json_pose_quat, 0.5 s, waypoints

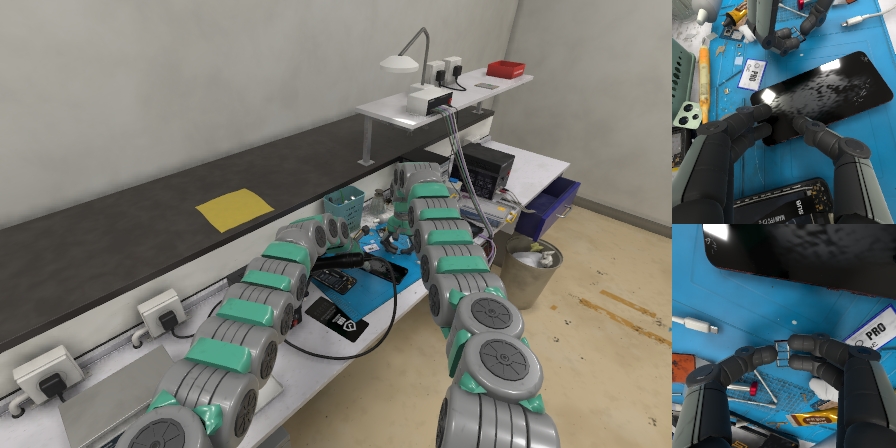R 748 -600 2, 0 0 -100, 72 69 0, 9, tips 0 -15 130, 12 12 131, -12 11 131. L 737 -461 30, 24 -58 -78, -97 -16 -18, 23, tips 0 19 144, 12 -21 147, -12 -21 146. Camera 29 -37 748, 74 -35 -58, -42 -91 0
{"right": {"position": [0.748, -0.600, 0.002], "rotation": [0.003, 0.393, 0.920, 0.000], "gripper": 0.009, "thumb": [0.000, -0.015, 0.130], "index": [0.012, 0.012, 0.131], "middle": [-0.012, 0.011, 0.131]}, "left": {"position": [0.737, -0.461, 0.030], "rotation": [0.144, 0.700, -0.631, 0.300], "gripper": 0.023, "thumb": [0.000, 0.019, 0.144], "index": [0.012, -0.021, 0.147], "middle": [-0.012, -0.021, 0.146]}}

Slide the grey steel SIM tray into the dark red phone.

{"right": {"position": [0.723, -0.590, 0.028], "rotation": [0.004, 0.262, 0.965, 0.000], "gripper": 0.000, "thumb": [0.000, -0.008, 0.126], "index": [0.012, 0.007, 0.128], "middle": [-0.012, 0.005, 0.128]}, "left": {"position": [0.737, -0.459, 0.018], "rotation": [0.142, 0.701, -0.633, 0.295], "gripper": 0.027, "thumb": [0.000, 0.022, 0.146], "middle": [-0.012, -0.021, 0.147]}}
